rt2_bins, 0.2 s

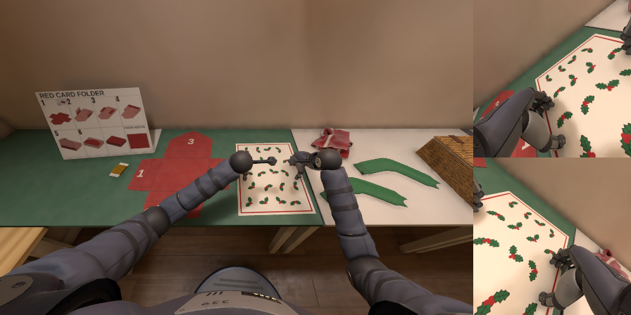R 565 -227 15, 1 4 -100, 100 9 1, 59, tips 15 10 124, 21 84 125, 4 84 125, -12 85 122, -28 87 109. L 544 -3 15, 1 -4 -100, -100 -9 -1, 60, tips 15 -9 124, 21 -84 125, 4 -84 125, -12 -85 122, -28 -87 109. Base. Camera 127 5 580, 66 4 -75, 6 -100 0

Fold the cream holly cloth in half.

0 128 128 126 128 128 128 96 128 128 128 128 128 128 128 128 128 128 128 128 128 128 128 128 128 127 128 128 128 96 128 128 128 128 128 128 128 128 128 128 128 128 128 128 128 128 128 128
